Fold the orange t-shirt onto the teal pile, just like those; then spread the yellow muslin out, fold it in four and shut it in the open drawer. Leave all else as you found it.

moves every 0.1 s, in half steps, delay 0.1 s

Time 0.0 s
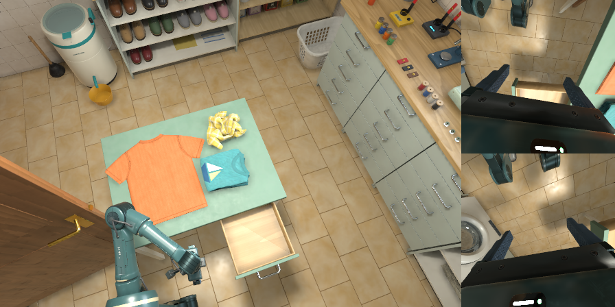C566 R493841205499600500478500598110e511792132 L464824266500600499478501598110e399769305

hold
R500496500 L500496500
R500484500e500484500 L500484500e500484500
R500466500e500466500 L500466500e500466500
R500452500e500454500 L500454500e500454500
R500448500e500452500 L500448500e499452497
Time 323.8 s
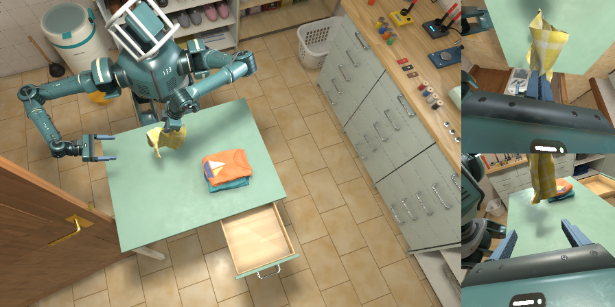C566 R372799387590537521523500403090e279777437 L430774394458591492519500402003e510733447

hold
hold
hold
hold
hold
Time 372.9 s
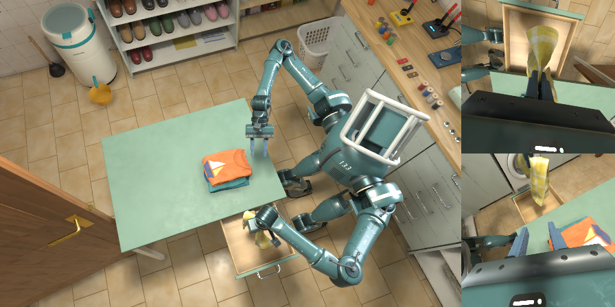C566 R528789372502567425400500498040e552756484 L527804302500600500403500476004e589758259

L497500501500518500500
L498500499500520500500
L498500499500522500500
L498500499500522500500
L498500499500522500500
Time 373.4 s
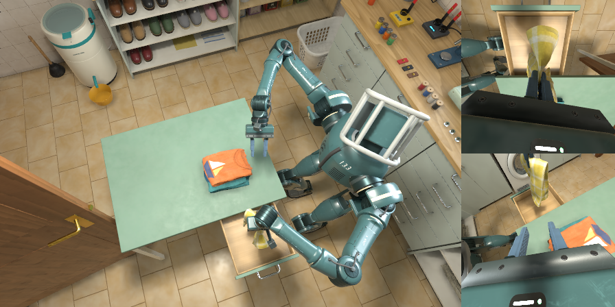C566 R528789372501567425400500498040e552756484 L526804302500600500400500494004e589758259

L498500499500524500500
L497500501500526500500
L497500501500526500500
L498500499500528500500e499494502
L498500499500528500500
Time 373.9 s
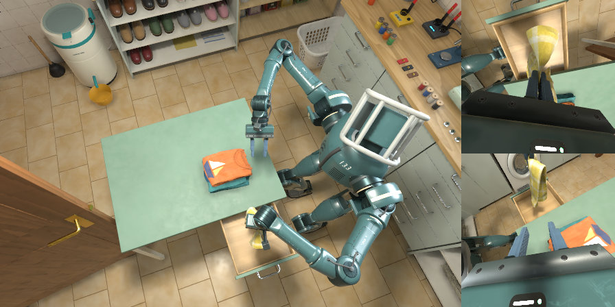C566 R527789372501567425400500498040e552756484 L526804302500600500402500518004e588758260

L498500499499530502500
L498502499499530502500
L498502499500530500500
L498502499500532500500
L497502501499534502500
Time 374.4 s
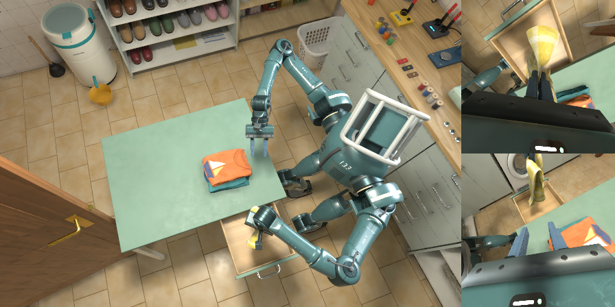C566 R528789372502567425400500498040e552756484 L525805301500600500411500545004e588759260

L498504499497534501500
L498504499498534499500
L498504499500534500500
L498504499499536502500
L498504499499536502500
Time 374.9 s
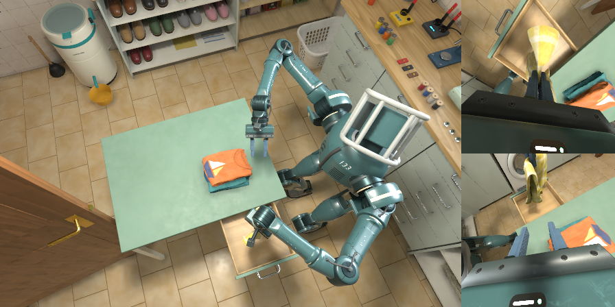C566 R528789372502567425400500498040e552756484 L525806301499600500430500571004e588760260

L497504501499536502500
L496504498499536502500
L496506498499536502500
L496508498499536502500
L498508499497538501500
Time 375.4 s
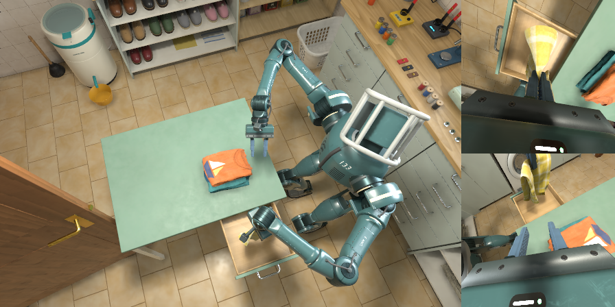C566 R528789372501567425400500498040e552756484 L524807301497600499458499591004e588762259

L498506499497538501500
L498506499497538501500
L496508498499538502500
L496510498498538504500
L498510499496538503500
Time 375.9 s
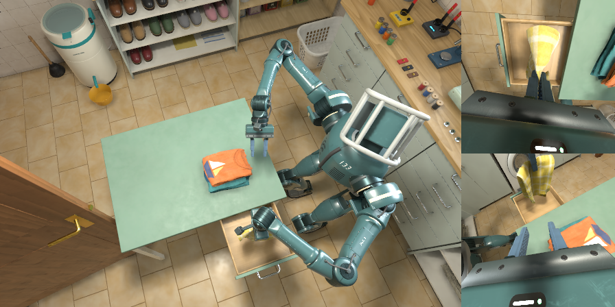C566 R528789372502567425400500498040e552756484 L523809301496600499492501600004e588764259

L498510499496538503500
L497510501496538503500
L497510501496536503500
L496512498496538503500
L496512498496538503500e504500497
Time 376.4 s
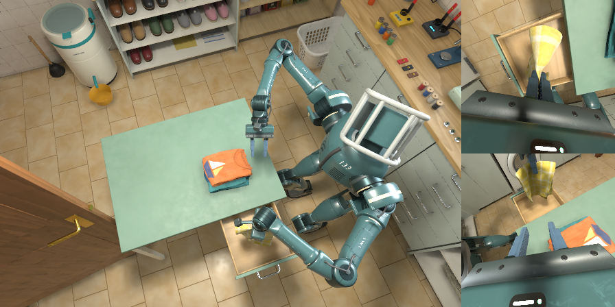C566 R528789372502567425400500498040e552756484 L523812301492600497528505596004e588765258

L498514499496536504500
L498512499494536504500
L498514499494536504500
L497514501494536504500
L498516499494536504500
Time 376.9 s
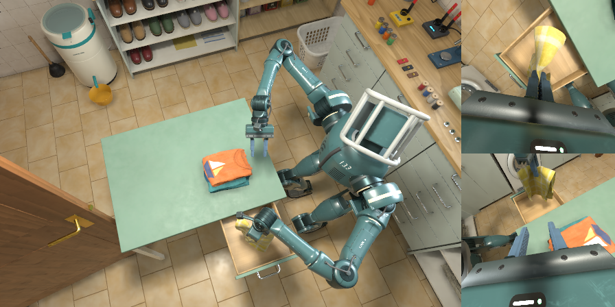C566 R528789372502567425400500498040e552756484 L522816300488599496558510581004e589766257

L496514498494536504500
L496514498494534504500
L498514499493532505500
L500516500493532505500
L498516499491532504500
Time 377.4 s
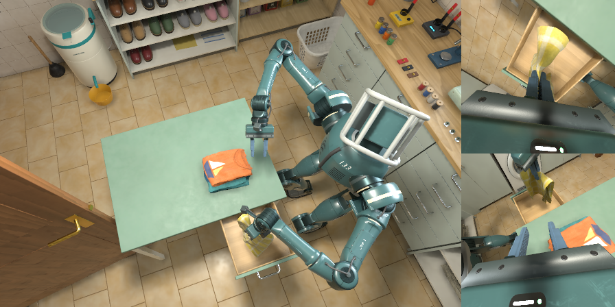C566 R528789372502567425400500498040e552756484 L521820300482598494580518557004e590769256

L498516499492532503500
L498516499491530504500
L498516499491528504500
L498516499493520505500
L496516500497510505500
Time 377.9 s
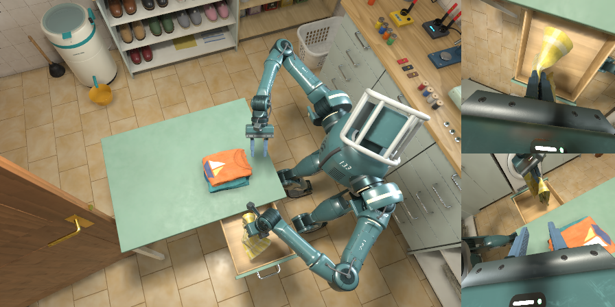C566 R528789372502567425400500498040e552756484 L521825300477597492591525533004e591770255

L498516499497504505500
L498514499496500507500
L497514501498500508500
L498514499499500506500
L498516499497500505500
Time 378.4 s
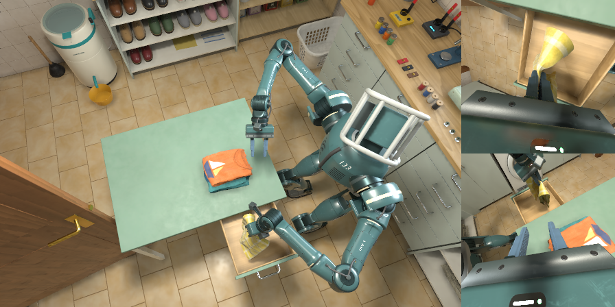C566 R528789372502567425400500498040e552756484 L520829300471595490590531531004e592772254

L498514499497500505500
L498512499497500505500
L500512500499500506500
L500512500499500506500
L498512499497500505500e504498497
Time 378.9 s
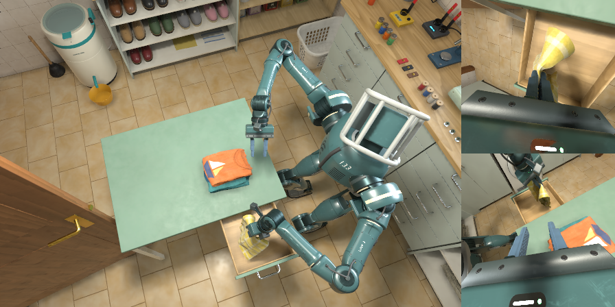C566 R528789372502567425400500498040e552756484 L520832300466593489588536531004e593774254

hold
hold
hold
hold
hold
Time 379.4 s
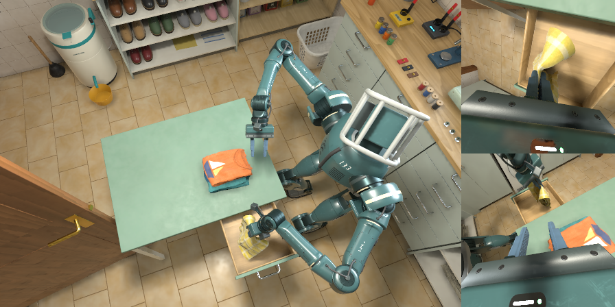C566 R528789372501567425400500498040e552756484 L520833300465593488588537530004e593774254

hold
hold
hold
hold
hold
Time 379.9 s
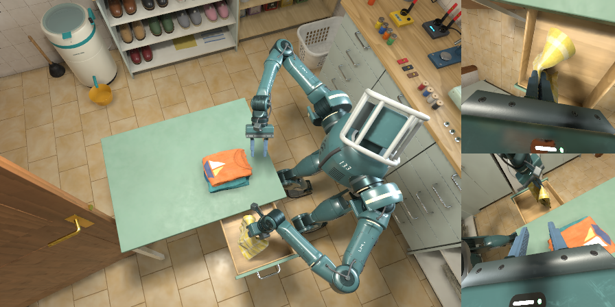C566 R528789372502567425400500498040e552756484 L520833300465593488588537530004e593774254

hold
L498500499501500494500
L496500498505500487500
L494498499506500483500
L495498497508500479500
L495500497507500477500
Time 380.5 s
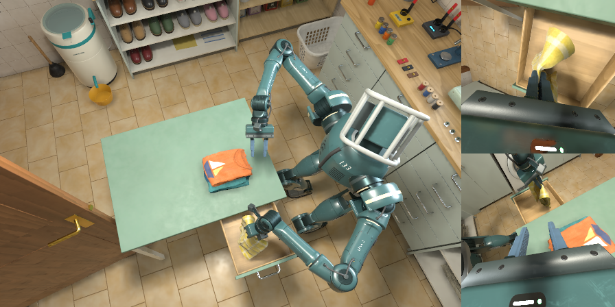C566 R528789372501567425400500498040e552756484 L519833299474596491591527531004e590773256

L493500496508500475500
L492500498509500473500
L492500498509500473500
L492500498509500473500
L493498496509500473500
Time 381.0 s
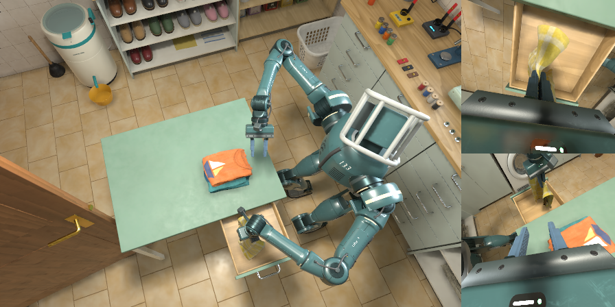C566 R528789372501567425400500498040e552756484 L517833299498600499594502533004e583774262

L495498497509500478500
L494500499508500479500
L495500497505500480500
L496500498504500484500
L498500499502500492500
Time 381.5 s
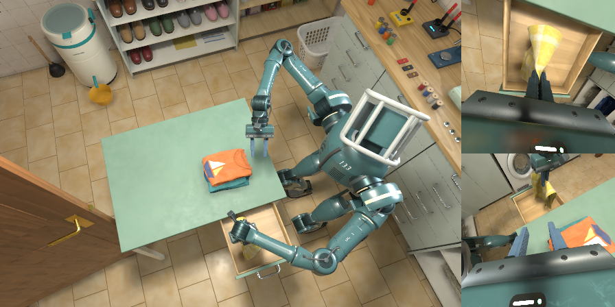C566 R527789372501567425400500498040e552756484 L515833298519598507592480532004e576775270

hold
hold
hold
hold
L500500500501500498500
